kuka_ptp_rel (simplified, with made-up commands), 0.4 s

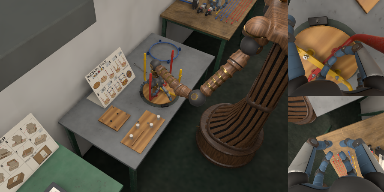R joints 83 87 -83 117 90 -98 98, 539 -487 388, 0 0 -100, 43 -90 0, 40, tips 0 -30 179, 30 0 179, 0 30 179, -29 0 178. L joints 67 47 -88 92 45 -100 -71, 613 416 41, -10 8 -99, 7 99 7, 7, tips 0 13 163, 141 0 160, -3 -14 163, -139 0 161. Torso joints 378. Base. Camera -42 1617 1579, 35 -55 -75, -84 -54 1

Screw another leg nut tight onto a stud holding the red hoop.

R: PTP_REL {A1 -0.04, A2 0.00, A3 -0.01, A4 -0.05, A5 0.00, A6 0.00, A7 -0.01}
R: GRIP(40.0)
L: PTP_REL {A1 0.19, A2 1.67, A3 -2.26, A4 0.64, A5 0.79, A6 1.39, A7 -6.16}
L: GRIP(0.0)
